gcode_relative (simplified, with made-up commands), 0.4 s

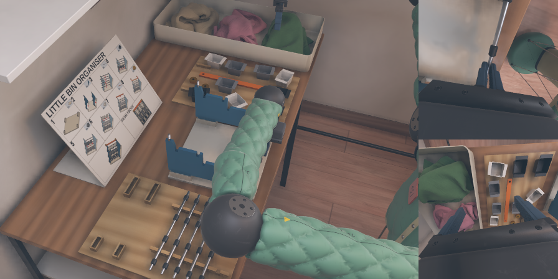R 560 -690 259, 0 0 -100, 0 100 0, 110. L 556 -209 76, 0 1 -100, -99 14 0, 7. Camera 553 723 1105, 12 -67 -73, -98 -18 0

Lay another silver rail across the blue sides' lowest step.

T2 G91 G1 X-0.3 Y-0.2 Z-2.9 A0.1 B0.1 C0.0 S21.7
